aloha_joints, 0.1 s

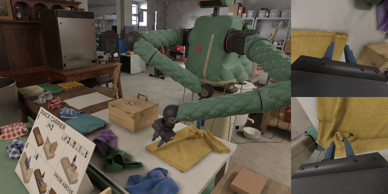R joints 91 -4 -119 112 -101 63 -153, 441 241 83, 0 0 -100, 100 3 0, 29. L joints 72 51 -97 103 90 -52 50, 737 190 63, 2 -43 -90, 5 -90 43, 32. Torso joints 787. Camera 1325 798 616, -60 -72 -35, -77 63 2
[1.264, 0.891, -1.697, 1.792, 1.571, -0.901, 0.872, 0.29, 1.594, -0.075, -2.073, 1.951, -1.759, 1.098, -2.674, 0.26, 0.787]

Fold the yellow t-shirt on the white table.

[1.317, 0.945, -1.728, 1.840, 1.569, -0.964, 0.843, 0.29, 1.614, -0.036, -2.052, 1.980, -1.742, 1.114, -2.568, 0.26, 0.785]
